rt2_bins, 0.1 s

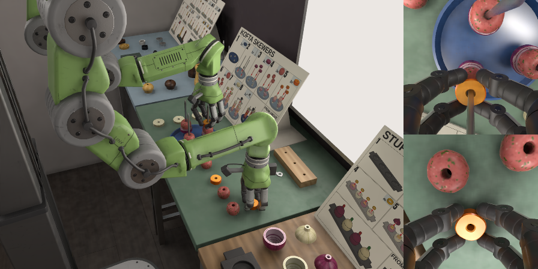R 441 -180 14, 0 0 -100, 34 94 0, 12, tips 18 -14 146, 18 14 146, -18 14 146, -18 -14 146. L 455 139 83, 0 0 -100, -43 90 0, 8, tips 18 12 145, 18 -11 145, -18 -12 145, -18 10 145. Base. Camera 11 -794 795, 33 73 -59, 91 -42 -1

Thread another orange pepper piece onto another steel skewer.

0 128 128 128 128 128 128 255 128 129 128 128 126 128 128 126 128 128 130 128 128 128 128 128 128 128 255 128 128 128 128 128 128 128 128 128 128 128 128 128 128 128
